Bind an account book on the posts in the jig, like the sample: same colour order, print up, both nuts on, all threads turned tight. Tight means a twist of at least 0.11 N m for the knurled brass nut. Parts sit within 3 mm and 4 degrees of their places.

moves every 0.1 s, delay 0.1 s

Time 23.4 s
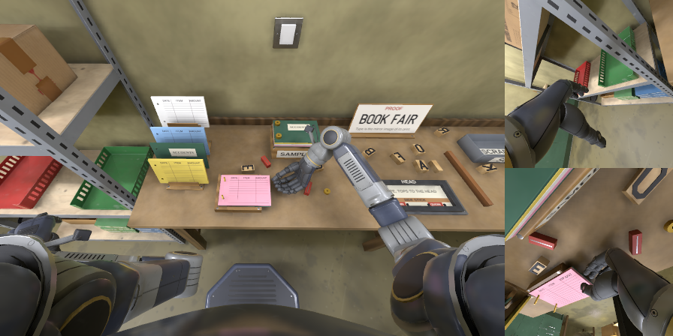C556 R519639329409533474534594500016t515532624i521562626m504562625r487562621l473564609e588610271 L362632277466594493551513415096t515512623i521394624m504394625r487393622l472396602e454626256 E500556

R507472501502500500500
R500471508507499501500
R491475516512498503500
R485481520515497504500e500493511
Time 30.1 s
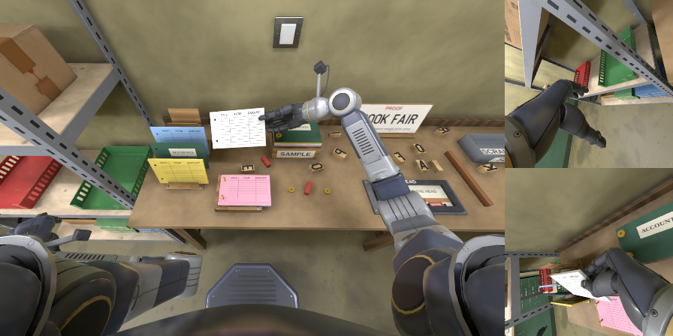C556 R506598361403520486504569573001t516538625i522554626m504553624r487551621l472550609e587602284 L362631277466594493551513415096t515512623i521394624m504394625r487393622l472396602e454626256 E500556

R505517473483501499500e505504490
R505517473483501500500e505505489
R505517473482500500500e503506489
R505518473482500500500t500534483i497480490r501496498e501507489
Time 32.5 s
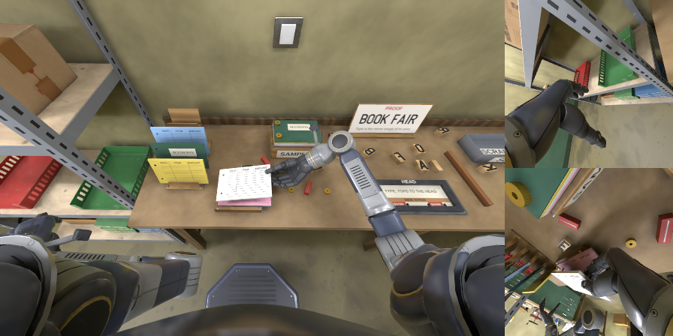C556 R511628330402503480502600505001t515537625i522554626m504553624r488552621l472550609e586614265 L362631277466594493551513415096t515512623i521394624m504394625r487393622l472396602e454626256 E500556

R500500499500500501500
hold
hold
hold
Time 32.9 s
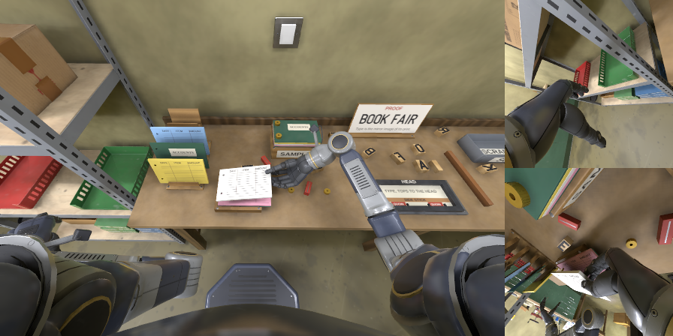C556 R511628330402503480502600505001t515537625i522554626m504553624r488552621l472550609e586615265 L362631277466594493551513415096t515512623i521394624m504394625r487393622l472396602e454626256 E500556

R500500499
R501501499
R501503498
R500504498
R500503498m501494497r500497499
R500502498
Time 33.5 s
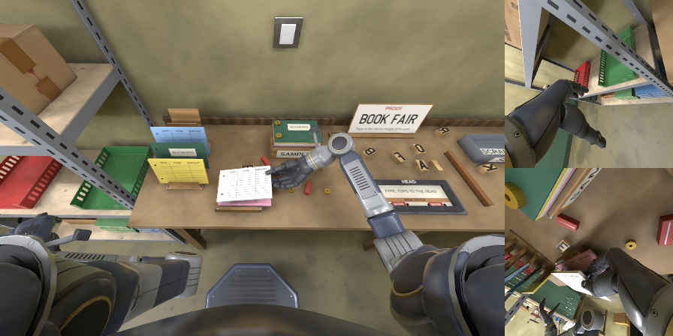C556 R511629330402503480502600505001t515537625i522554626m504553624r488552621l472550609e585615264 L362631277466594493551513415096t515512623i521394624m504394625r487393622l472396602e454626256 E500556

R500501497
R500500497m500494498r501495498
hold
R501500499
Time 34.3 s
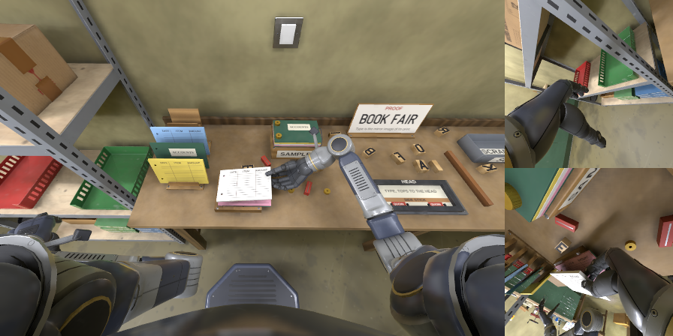C556 R512630329402503480502600505001t515537625i522554626m504553625r487552622l472550609e585615264 L362631277466594493551513415096t515512623i521394624m504394625r487393622l472396602e454626256 E500556

hold
R500500500
R499500498
R499500496
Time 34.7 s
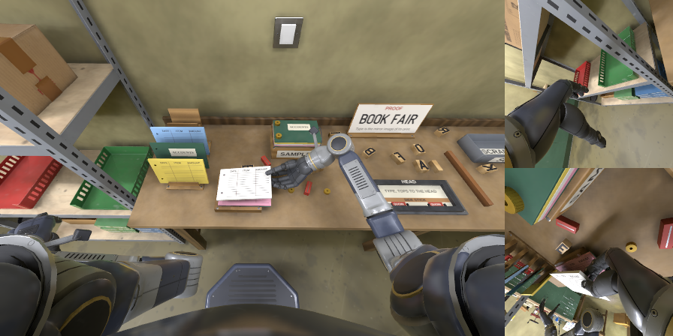C556 R512631330402503480502600505001t515537625i522554626m504553625r487552622l472550609e585615265 L362631277466594493551513415096t515512623i521394624m504394625r487393622l472396602e454626256 E500556

R499500495
R500500495e503499498
hold
R501500498
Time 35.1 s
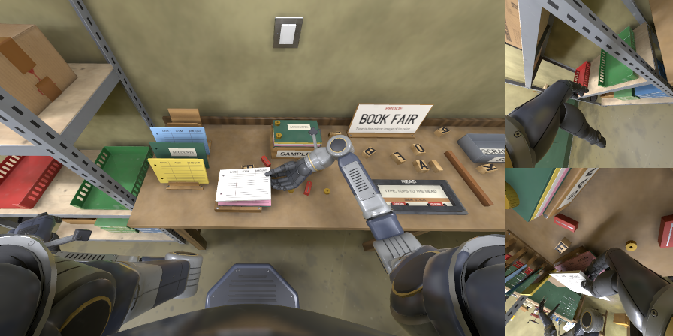C556 R511631329402503480502600505001t515537625i522554626m504553625r487552622l472550609e585615264 L362631277466594493551513415096t515512623i521394624m504394625r487393622l472396602e454626256 E500556

R500501499
R500501501
R500502501500500499500
R500503500500500498500
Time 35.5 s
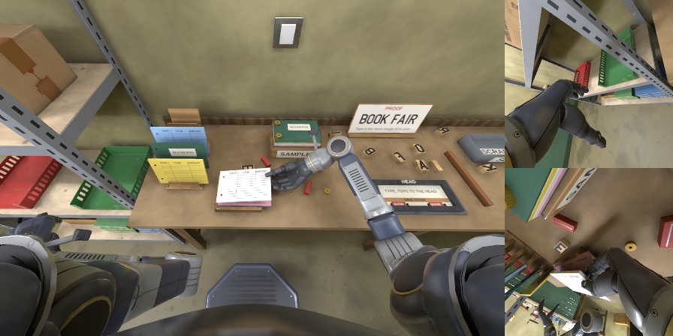C556 R511632329402503480502600505001t515537625i522554626m504553625r487552622l472550609e586615264 L362631277466594493551513415096t515512623i521394624m504394625r487393622l472396602e454626256 E500556

R500503500500500497500
R500503500
R500503499500501498500
R500503499500501498500
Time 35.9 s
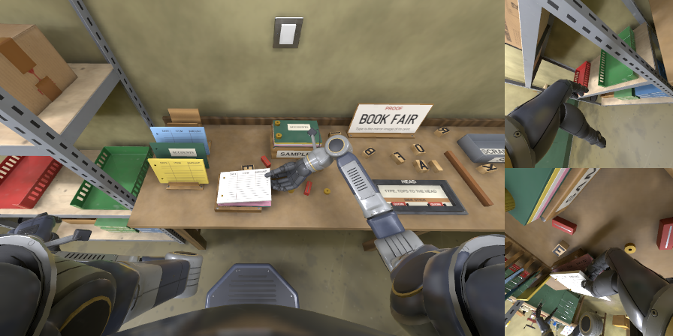C556 R511633330402506480505600505001t515538625i522554626m504553625r487552622l472550609e586615265 L362631277466594493551513415096t515512623i521394624m504394625r487393622l472396602e454626256 E500556

R500503499500500498500
R500502500500500498500
R500501500
R500500499t500534483m501493497r501494497
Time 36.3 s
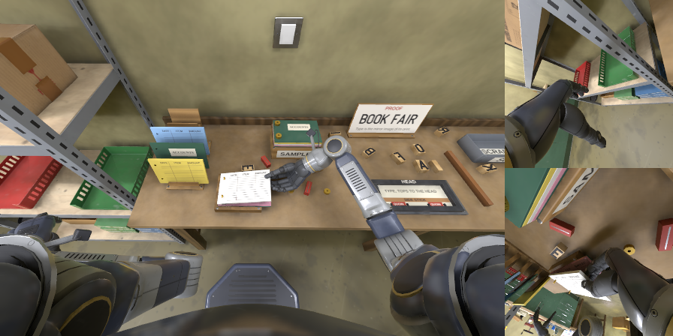C556 R511635330402509480508600505001t515538625i522554626m504553625r487552622l472550609e586615265 L362631277466594493551513415096t515512623i521394624m504394625r487393622l472396602e454626256 E500556

hold
hold
R500498500499499495500t499526488i498484493m500495497r501496498
R500497500498498491500t499509497i499495498m500498499r500499499
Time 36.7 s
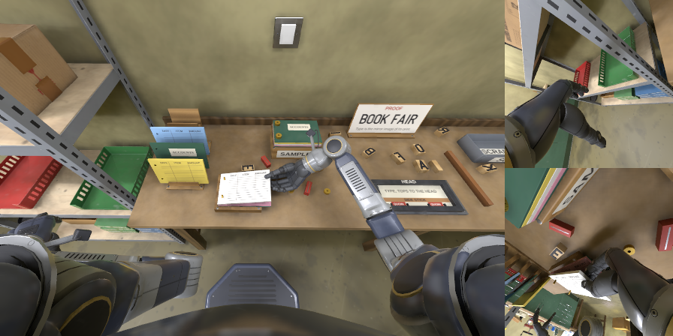C556 R511635330402510480509599505001t515538625i522554626m505553625r487552622l472550609e586615265 L362631277466594493551513415096t515512623i521394624m504394625r487393622l472396602e454626256 E500556

R500496499497498489500t500499500i500501500m500501500r500501500l500501500
R500496499497498488500t500498500i501502500m500502500r500501500l500503500
R499496499497498488500t500497500i501503500m500503500r500502500l500504500
R499496499497498489500t500496500i500504500m500504500r500503500l500505500
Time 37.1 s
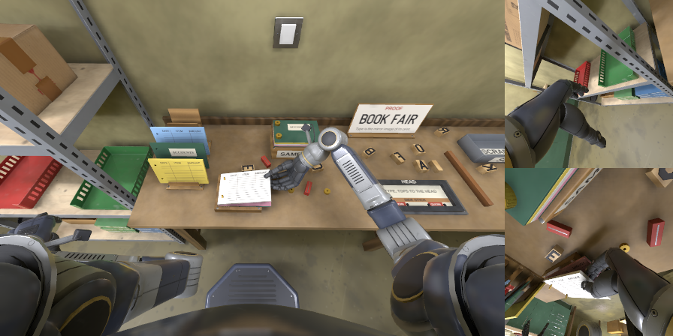C556 R511635330406524477524597502005t515535625i521555626m504555625r487555622l472551609e588610272 L362632277466594493551513415096t515512623i521394624m504394625r487393622l472396602e454626256 E500556

Rt500495500i500507500m500506500r500507499l500509500
R501498499500500498500t500497500i499505500r500507498
R502500499t500499500r501507499l500507500
R504501499r501504499l500505500
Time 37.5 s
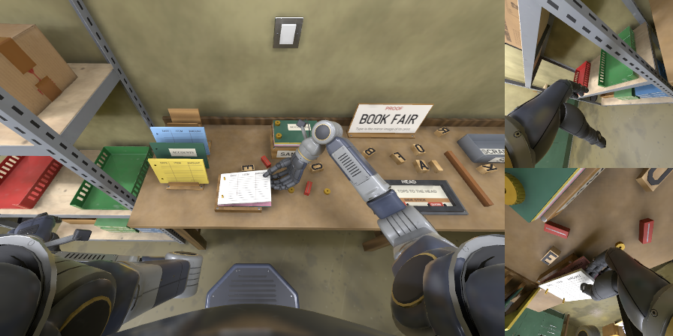C556 R511634330409533475534594500016t515531625i522561626m504561625r487562622l472560609e588607276 L362632277466594493551513415096t515512623i521394624m504394625r487393622l472396602e454626256 E500556

R506502499t500501500r501500500
R507503499r500497500
R506504499
R506504499m499499500
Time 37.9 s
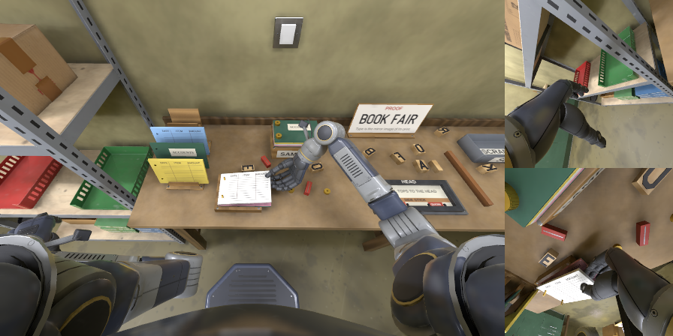C556 R513635330409533475534594500016t515531625i521562626m504563625r488564621l472565609e589607275 L362631277466594493551513415096t515512623i521394624m504394625r487393622l472396602e454626256 E500556

R505504499
R505504499i500499499
R504503499
R505503499m501500500
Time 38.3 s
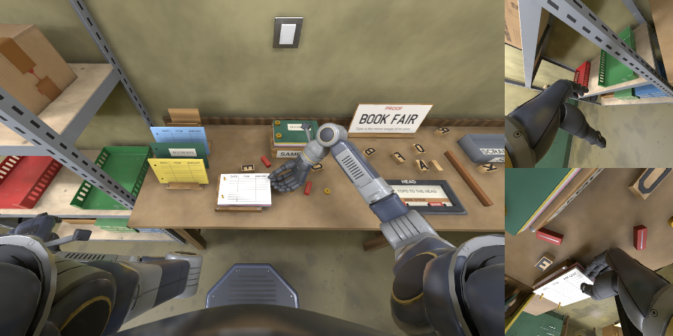C556 R516637330409533475534594500016t515531625i521563626m503562625r488563621l472565609e589608274 L362631277466594493551513415096t515512623i521394624m504394625r487393622l472396602e454626256 E500556

R506502499e504497499
R507500499
R508497499
R509493499
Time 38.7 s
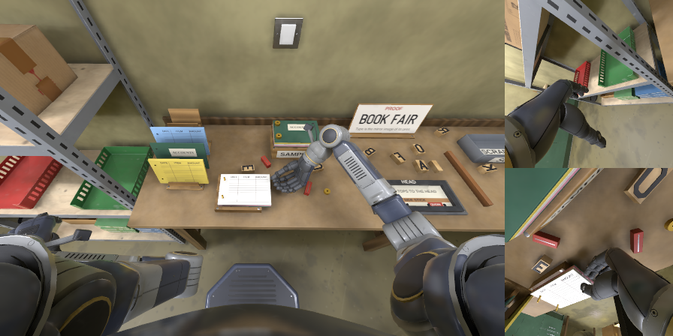C556 R518638330409533475534594500015t515531625i521562625m504562625r488563621l472565609e591607273 L362632277466594493551513415096t515512623i521394624m504394625r487393622l472396602e454626256 E500556

R509482499
R507472499501500500500
R499471500507498501500
R491476501512497503500
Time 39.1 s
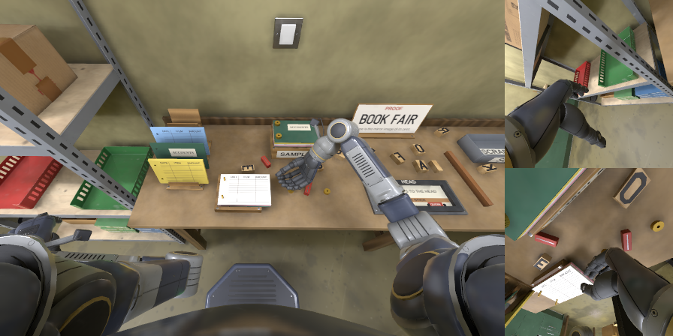C556 R522631330409533475534594501015t515531625i521562625m504562625r488563621l472565609e593606273 L362632277466594493551513415096t515512623i521394624m504394625r487393622l472396602e454626256 E500556

R486482502515497504500
R483487502517497504500e499505494
R482489501518497503500e499506493
R482488501518498504500e497507493
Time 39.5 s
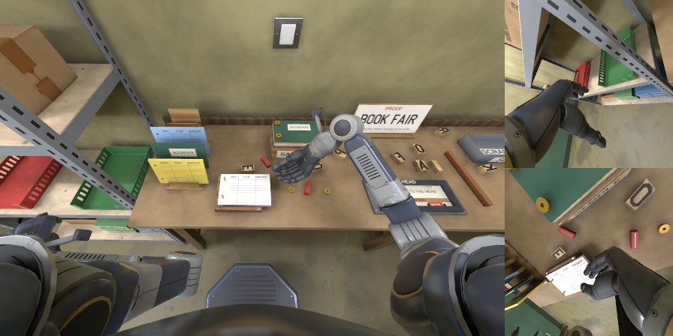C556 R516623331409534478529593523015t515531625i521562625m504562625r488563621l472565609e593606272 L362632277466594493551513415096t515512623i521394624m504394625r487393622l472396602e454626256 E500556

R482488502518497504500e495508492
R482489502517497504500e493508493
R482490502517497504500e493509492
R481491501518497504500e493509491
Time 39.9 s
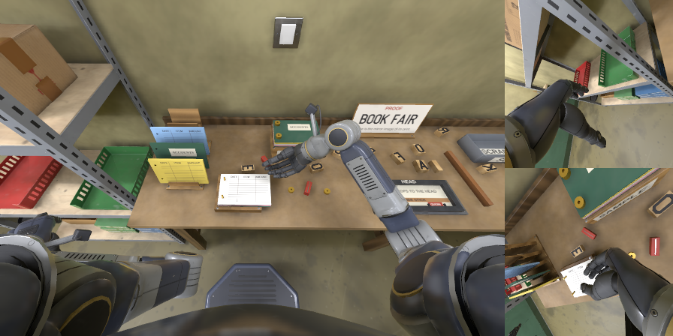C556 R508618332408534483523585548015t515531625i521562625m504562625r488563621l472565609e591610269 L362631277466594493551513415096t515512623i521394624m504394625r487393622l472396602e454626256 E500556

R481493501518498503500
R481496501517498503500
R480499502517497504500
R478501502518497504500
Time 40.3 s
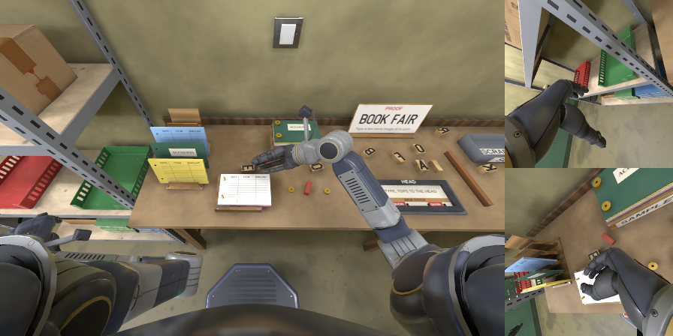C556 R500615333406533488516570570015t515531625i521562625m504562625r488563621l472565609e587614264 L362632277466594493551513415096t515512623i521394624m504394625r487393622l472396602e454626256 E500556

R478503501518497504500
R478505501517497504500
R478507501517498503500e487510486
R477507501518498503500
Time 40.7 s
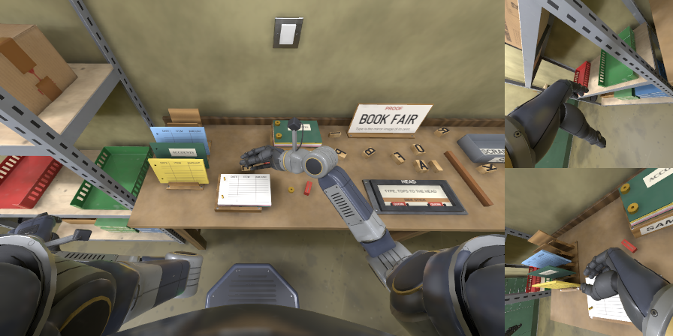C556 R490616335405530492508549587015t515531625i521562625m504562625r488563621l472565609e580620258 L362632277466594493551513415096t515512623i521394624m504394625r487393622l472396602e454626256 E500556

R477507502518497504500
R475508502517497504500
R469509500513498503500
R464510499508499502500
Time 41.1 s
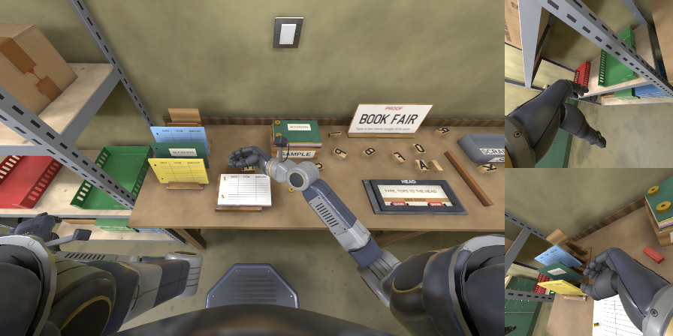C556 R479619336404527495502525597015t515531625i521562625m504562625r488563621l472565609e575623254 L362631277466594493551513415096t515512623i521394624m504394625r487393622l472396602e454626256 E500556

R463510499504500501500
R466509498
R473507498
R480504498
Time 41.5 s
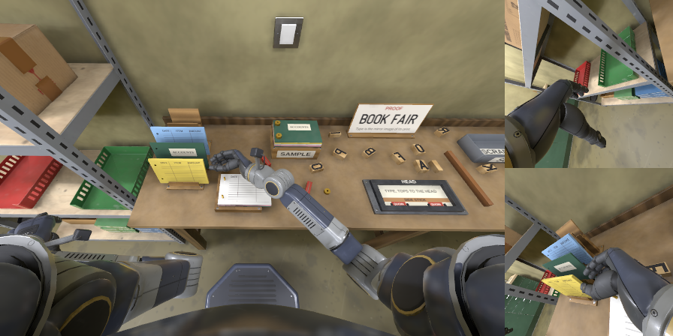C556 R463624336403526496500517599015t515531625i521562625m504562625r488563621l472565609e568624258 L362632277466594493551513415096t515512623i521394624m504394625r487393622l472396602e454626256 E500556

R486503499
R491502499
R495501499
R497501499
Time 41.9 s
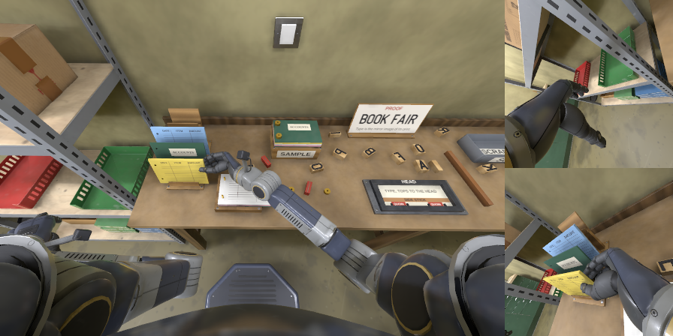C556 R456625335403525496501517599015t515531625i521562625m504562625r488563621l472565609e563624261 L362632277466594493551513415096t515512623i521394624m504394625r487393622l472396602e454626256 E500556

R499500499
hold
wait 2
Rt500506500i500497501m500495500r500496500l501495500
hold
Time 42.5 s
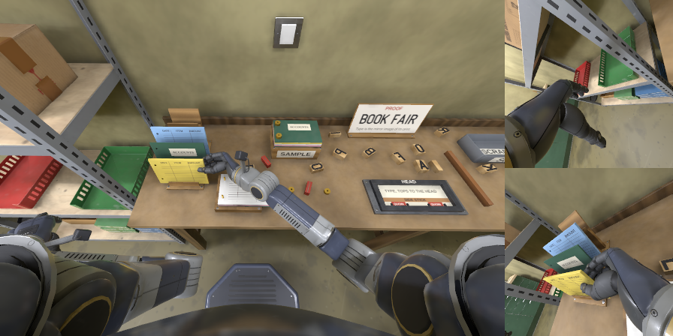C556 R455626335403525496501517599015t515531625i521562625m504562625r488563621l472565609e563624261 L362632277466594493551513415096t515512623i521394624m504394625r487393622l472396602e454626256 E500556

Rt500507500i500496500m500495500r500496500l500495500
Rt500506500i500493500m500494500r500496500l500495500
Rt500501500m500495500r500496500l500495500
Rt500500499i500494500m500499500r500496500l500495500
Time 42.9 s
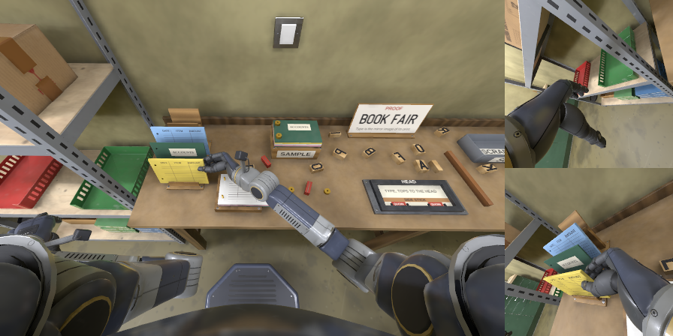C556 R455626335403525496501517599005t515537625i521557626m504557626r488558621l472559609e563624261 L362632277466594493551513415096t515512623i521394624m504394625r487393622l472396602e454626256 E500556

Rt501512496i500496498m500497498r500493500l500494500
Rt503526491i499491496m500495497
Rt504537483i499486492m500491495r500496499
Rt504538482i499482492m500490495r501493497
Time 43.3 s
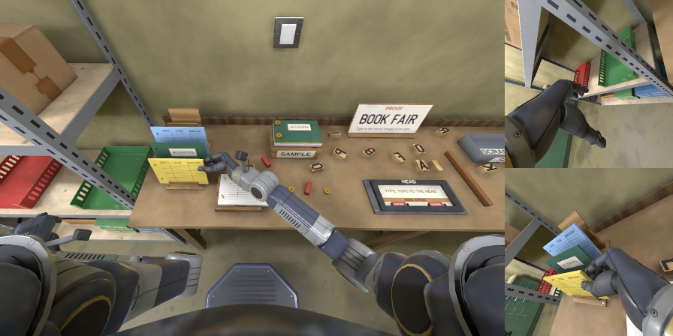C556 R455626335403525496501517599002t515537625i521555626m504555626r487554623l472552609e563624261 L362632277466594493551513415096t515512623i521394624m504394625r487393622l472396602e454626256 E500556

R502494500t504536482
R504485502i496482492
R509476503
R516471503i491483491e510495508
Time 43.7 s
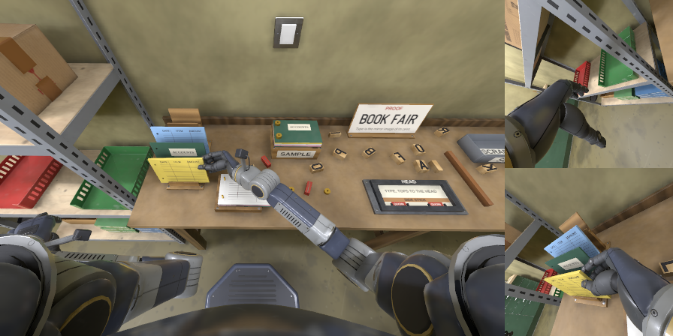C556 R456623336403526496501517599001t515538625i529553625m503554625r487554622l472551609e563624262 L362632277466594493551513415096t515512623i521394624m504394625r487393622l472396602e454626256 E500556

R528474503
R540481502
R548486501
R550488500e521498481
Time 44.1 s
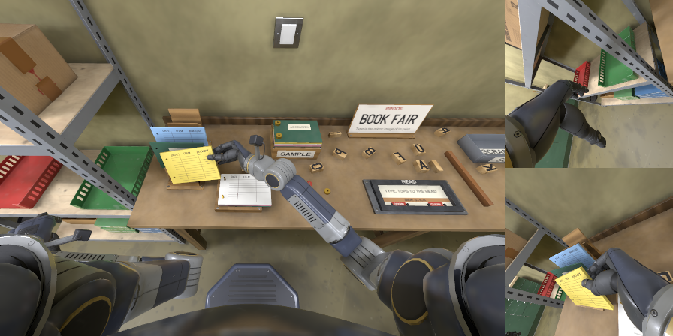C556 R467613338403526497501517598000t515540625i516557626m503553625r488549620l472551609e569623261 L362632277466594493551513415096t515512623i521394624m504394625r487393622l472396602e454626256 E500556

R550489500e522497483
R551490500498499500500
R547493499494500500500t503534482i504478490r500499500
R540496498488500500500
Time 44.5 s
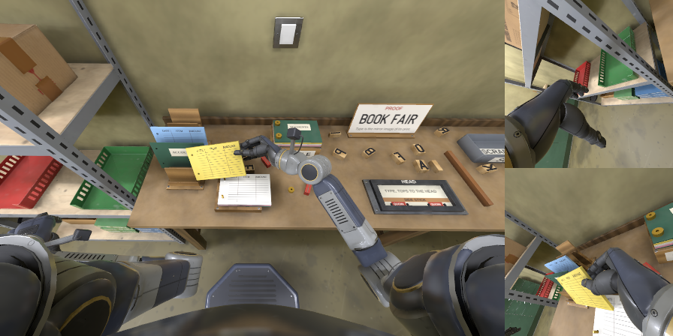C556 R489608338403526496501518598000t516540625i516557626m503553625r488548620l472551609e577622253 L362632277466594493551513415096t515512623i521394624m504394625r487393622l472396602e454626256 E500556

R529500497484500500500e518491503
R517503496483501500500e515491508
R509505496483501500500t501534482m502493496e512492510
R505506496482501500500e510492512
